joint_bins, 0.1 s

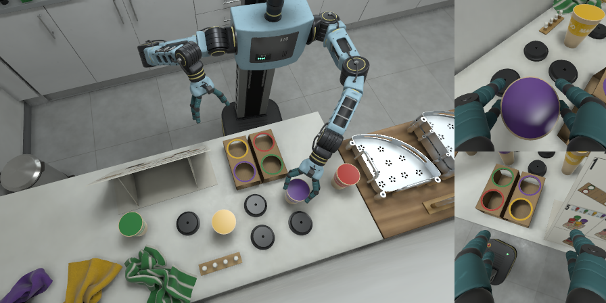R joints 153 98 -114 134 104 -93 107, 374 -305 224, 45 21 -87, 42 -91 0, 112, tips 19 -66 131, 19 66 131, -19 66 131, -19 -66 131. L joints 97 8 -102 49 -74 40 -95, 713 -34 117, 52 -49 -70, -68 -73 0, 72, tips 19 44 131, 19 -44 131, -19 -47 131, -19 48 131. Torso joints 624. Base. Camera 945 -323 1087, -41 5 -91, 16 99 -2

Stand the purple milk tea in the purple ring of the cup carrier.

128 128 128 128 128 128 128 255 128 128 128 128 128 128 128 128 128 128 128 128 130 128 129 128 129 130 128 165 128 128 128 128 128 128 128 129 128 128 127 128 128 128 128 128
